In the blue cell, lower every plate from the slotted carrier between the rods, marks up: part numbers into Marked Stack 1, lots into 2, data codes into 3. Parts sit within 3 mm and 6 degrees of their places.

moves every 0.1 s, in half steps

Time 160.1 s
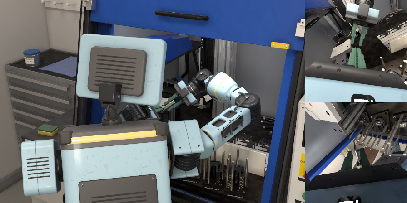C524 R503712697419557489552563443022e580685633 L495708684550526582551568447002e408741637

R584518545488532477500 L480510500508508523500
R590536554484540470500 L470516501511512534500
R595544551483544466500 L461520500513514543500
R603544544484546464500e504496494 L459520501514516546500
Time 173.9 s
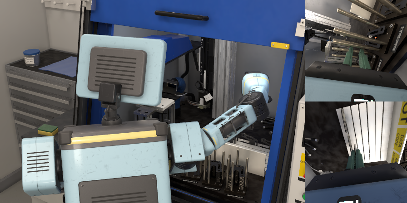C524 R596734704499600503454503411002e584679626 L494747666556529578491595471019e391759627

R395446545523454518500 L498384501495502498500e529444544
R379458543525448522500 L498390505488504497500
R371466534526448523500 L496408515476508495500
R366472525526448523500 L495426524466512493500
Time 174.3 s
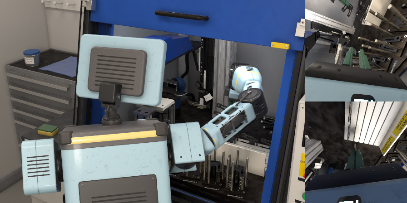C524 R571725713482597517487515402002e583677626 L494724668559535573492592462019e397747636

R366476514525450522500 L495436528458514490500
R366478503525450522500e505512498 L493442529454516490500
R366480490525452522500e508516499 L493444527453516488500
R366482481525452522500 L494444525456516489500
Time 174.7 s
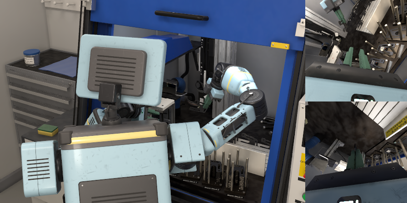C524 R542720714460588524520534408002e584678626 L492711674569552551492575435019e401738640

R367482472524452520500 L495454518463514490500
R369486462522454521500 L495468513473510493500e506466513
R374486454522454521500 L497482508486504498500e492472512
R380488447522456519500 L500492504496500500500e488480508
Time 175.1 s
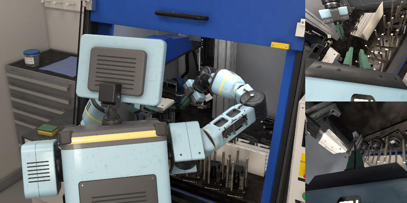C524 R514716706440577521543553427002e584680626 L491704677575557534490560421019e402730643

R394490445519460518500 Le491492504
R412492450516466515500
R443496466511478510500
R472496482505488506500
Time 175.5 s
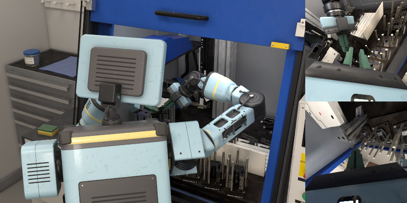C524 R496714696429569514553565446002e583681628 L492703677575557534490560421019e401729644

R490498493
hold
R500502500
hold
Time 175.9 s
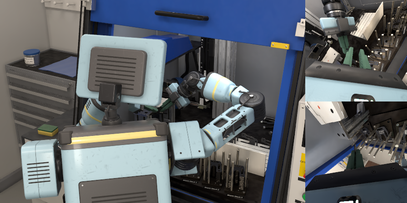C524 R494714695428568513553566447002e583681628 L492703677575557534490560421019e401729644

L500500500499500498500
L502502505503494492500
L505506511507488481500
L509510520514478467500
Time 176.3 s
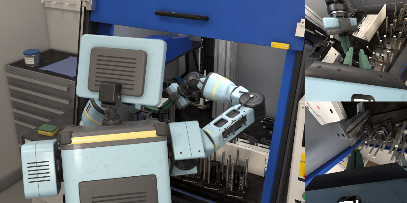C524 R495714695428568513553566447002e583681628 L492704678577551539498562422019e400733642

L511510526522470455500
L513510525525466449500
L512508521525466449500
L509506516521472458500
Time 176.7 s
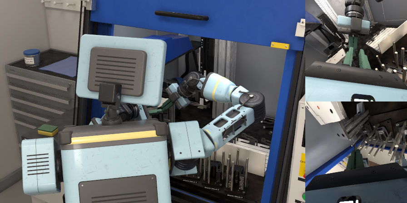C524 R495714695428568513553566447002e583681628 L495706683576516563538568437019e402753631

L505506511517480468481
L502502505510488484500
L501502502
hold
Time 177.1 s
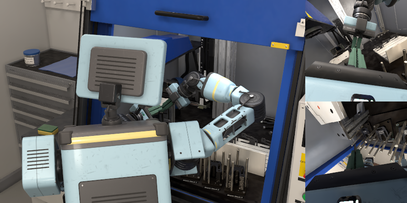C524 R495714695428568513553566447002e583681628 L496707685571500571553566447002e406761624

R500500500500500500520
hold
R500500500
hold
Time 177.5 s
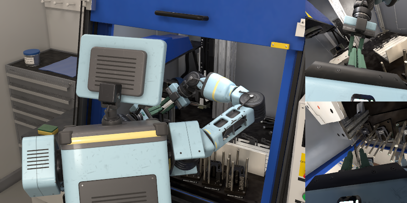C524 R495714695428568513553566447022e583681628 L496707685571500571553566447002e406761624

R502498499
R511490500
R527482501500504500500
R552478514493512499500 L503502497502502504500
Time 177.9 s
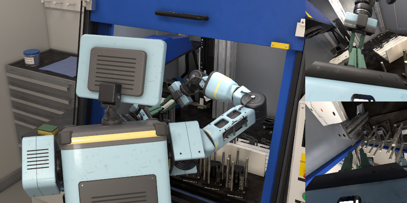C524 R499711695428568514552566445022e584681626 L496707685571500570552566447002e406761624

R577484529486522498500 L508504490502504510500
R595500550480536494500 L514510478508508523500
R607516562474548492500 L521514469511512534500
R613526561470552492500e500500500 L525520463513514543500
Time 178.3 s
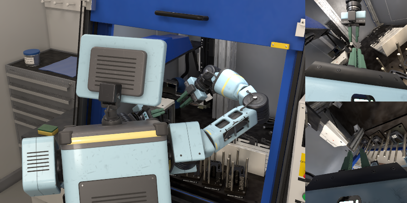C524 R520712706436574521535553423022e586681624 L499710679575510566535578448002e403757628

R617530555470554492500e499506507 L528522459513516544500
R617536546470554492500e498502505 L528522459514516546500
R618538537470554492500 L527522457514516546500
R617540526470554492500 L527520457514516546500
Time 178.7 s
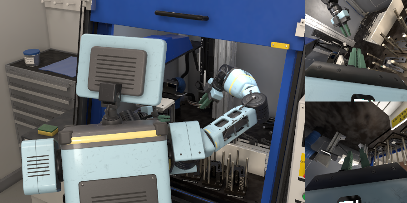C524 R545720716450583526503532405022e585681625 L505714671575529559500590456002e401746636

R615544516470554492500 L525522458514516546500
R613546506469554490500 L525522458514516546500e524448524
R608548497469554490500 L524522461514516546500
R602552487470554492500 L523522463513514543500
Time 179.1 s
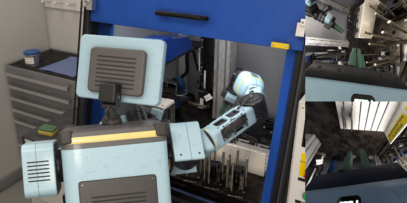C524 R569730716465591523465510407022e584682626 L510719662568548555465588467002e406734641

R594554480472552491500 L518520468512512536500
R579560475474544492500 L512522477509510525500
R560556477480534494500 L505518487504506514500
R535542486488522497500 L501510497
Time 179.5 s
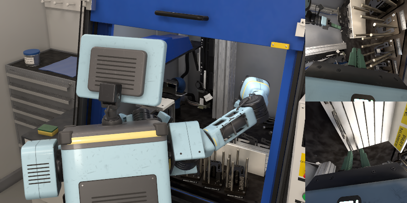C524 R585742712475596515439497421022e585684627 L512723658563556554449582474002e410728642

R515526493495510498500
R504514498 L500500500500500500500
R500504500
hold
hold
